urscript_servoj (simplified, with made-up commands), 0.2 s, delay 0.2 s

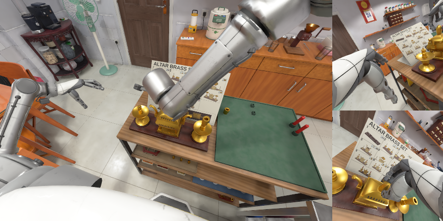R joints 124 13 -115 120 70 -65 148, 501 126 209, 0 -1 -100, 98 -18 0, 31, tips 15 27 134, 26 74 136, 7 75 136, -11 45 68. L joints -14 48 34 115 93 -68 -20, 466 525 177, 25 -38 -89, -88 30 -38, 104, tips 9 10 133, 25 -112 135, 6 -113 135, -11 -113 131. Torso joints 799. Base. Camera 127 28 652, 60 19 -78, 30 -95 0
right: servoj([2.1666, 0.2298, -2.0057, 2.0965, 1.2162, -1.1260, 2.5787])
right: rq_move(178)
right: set_thumb([0.015, 0.027, 0.134])
right: set_index([0.026, 0.074, 0.136])
right: set_middle([0.007, 0.075, 0.136])
right: set_ring([-0.011, 0.045, 0.068])
left: servoj([-0.2361, 0.8440, 0.5979, 2.0021, 1.6173, -1.1946, -0.3434])
left: rq_move(0)
left: set_thumb([0.009, 0.010, 0.133])
left: set_index([0.025, -0.112, 0.135])
left: set_middle([0.006, -0.113, 0.135])
left: set_ring([-0.011, -0.113, 0.131])
set_torso([0.799])
set_base([0.000, 0.000, 0.0000])

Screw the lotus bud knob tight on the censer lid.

right: servoj([2.0698, 0.4284, -2.1299, 2.1520, 0.6207, -0.7347, 2.1342])
right: rq_move(177)
right: set_ring([-0.011, 0.044, 0.071])
left: servoj([-0.2361, 0.8436, 0.5977, 2.0001, 1.6178, -1.1947, -0.3455])
set_base([0.000, 0.000, 0.0001])
